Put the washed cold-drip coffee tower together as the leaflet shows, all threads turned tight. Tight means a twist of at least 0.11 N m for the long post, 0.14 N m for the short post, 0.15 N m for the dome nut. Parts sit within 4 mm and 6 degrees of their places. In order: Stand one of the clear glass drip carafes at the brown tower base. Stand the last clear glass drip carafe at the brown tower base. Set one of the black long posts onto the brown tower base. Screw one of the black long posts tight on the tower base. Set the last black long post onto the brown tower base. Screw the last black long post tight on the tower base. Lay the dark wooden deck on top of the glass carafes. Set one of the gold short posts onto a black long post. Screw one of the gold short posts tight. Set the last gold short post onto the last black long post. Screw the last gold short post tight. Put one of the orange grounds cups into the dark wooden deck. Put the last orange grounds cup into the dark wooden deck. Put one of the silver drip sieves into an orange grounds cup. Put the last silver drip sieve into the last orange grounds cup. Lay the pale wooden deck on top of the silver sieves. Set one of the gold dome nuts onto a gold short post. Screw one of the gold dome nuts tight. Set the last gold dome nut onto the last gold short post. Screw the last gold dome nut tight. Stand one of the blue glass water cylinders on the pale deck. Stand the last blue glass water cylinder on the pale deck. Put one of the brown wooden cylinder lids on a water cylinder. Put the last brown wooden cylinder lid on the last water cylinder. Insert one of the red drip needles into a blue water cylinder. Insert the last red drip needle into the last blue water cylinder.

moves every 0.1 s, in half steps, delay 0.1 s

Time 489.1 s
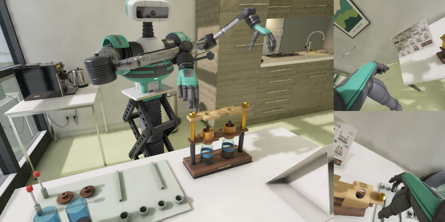C523 R521563419501600499504499400081t515494625i521601625m504579623r490540566l479539560e439525417 L629526526500600500438500578096t515512623i521394624m504394625r487393622l472396602e572516606

hold
hold
hold
R498500499t500503501
R485506489t500511501i500494501m500494500e479490497
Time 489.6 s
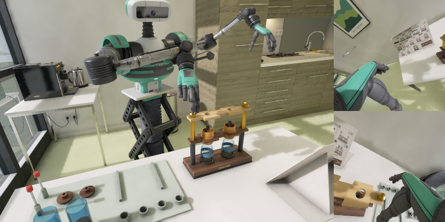C523 R521563419501600499504499400096t515488623i524606624m506606625r490540566l479539560e439525417 L629526526500600500438500578096t515512623i521394624m504394625r487393622l472396602e572516606

R471512478500498500500t500516501i500489501m500489500e458482496
R458518467500496500500i500487501m500488500e438490496
R446524460500494500500t499504500i500490500m500489500e426500499
R433530449500494500500t499502500i500496500m500495500
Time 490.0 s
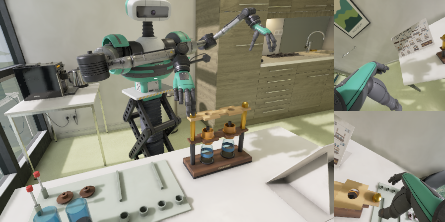C523 R516566414501600499505499400078t516502624i524595626m506596625r490540566l479539560e431523416 L629526526500600500438500578096t515512623i521394624m504394625r487393622l472396602e572516606

R425532443500494500500t500502500i500501500m501500500
R422534440500494500500t500507500i499500500m501500500r500500499l500500499
R420536439502494501500t500501500i500498500m500498500r500501500l501500500
R418536438500492500500t500504500i500498500r500500499
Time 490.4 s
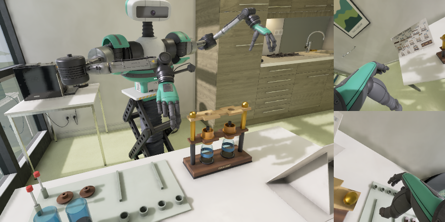C523 R500573402501600499510499401071t515506624i524592626m507592625r490540566l478539560e411525419 L629526526500600500438500578096t515512623i521394624m504394625r487393622l472396602e572516606

R418536438500492500500t500497500r500500501
R419536436500494500500
R419536436500494500500
R418534438500494500500
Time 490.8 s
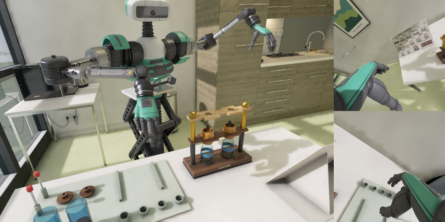C523 R482581389500600500516500401069t515506624i524590626m506589625r490540566l479539560e393525427 L629526526500600500438500578096t515512623i521394624m504394625r487393622l472396602e572516606

R418534438500494500500
R420536439500492500500r500500499
R421536437500492500500
R419536436498494499500
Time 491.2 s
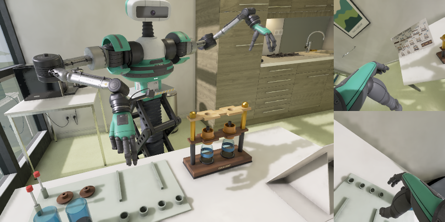C523 R464589375500600500521500402070t515505624i524590626m506589625r490540566l479539560e382524434 L629526526500600500438500578096t515512623i521394624m504394625r487393622l472396602e572516606

R419536436498494499500
R420536439500494500500
R423534443500494500500
R432528447498494499500
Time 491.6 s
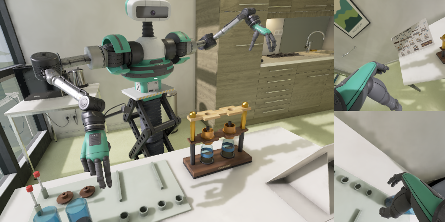C523 R446597362500600500526501404070t515505624i524590626m506589625r490540566l479539560e378523438 L629526526500600500438500578096t515512623i521394624m504394625r487393622l472396602e572516606

R442524454498496499500
R451520462500496500500
R461518471500496500500
R472512479
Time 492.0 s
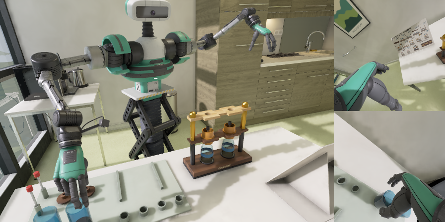C523 R432603352500600501530500405070t515505624i524590626m506589625r490540566l479539560e378523438 L629526526500600500438500578096t515512623i521394624m504394625r487393622l472396602e572516606

R481508485
R488504492
hold
hold
